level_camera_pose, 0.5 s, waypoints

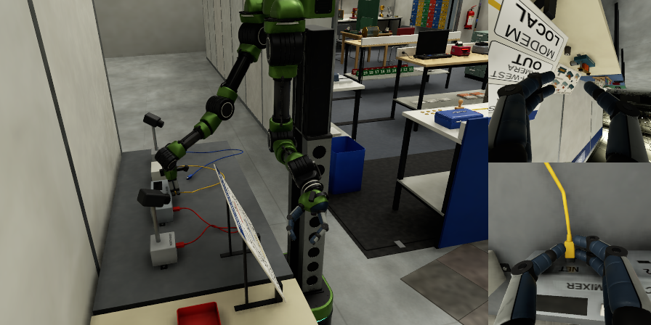R -352 856 1535, 8 99 12, 25 10 -96, 10, tips 0 -14 144, 12 13 145, -12 13 145. L 151 670 904, -36 58 -73, 90 0 -44, 44, tips 0 31 145, 12 -30 146, -12 -30 147. Base. Camera 899, -1 42 91, 100 3 0
R412714634508599512525510404010t500500500i500500500m500500500 L538667476464558427590500456044t500500500i500500500m500500500 B500500500

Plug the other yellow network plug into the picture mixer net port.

R408714633507599512525510404000t500515493i500487494m500490496 Lt500501500
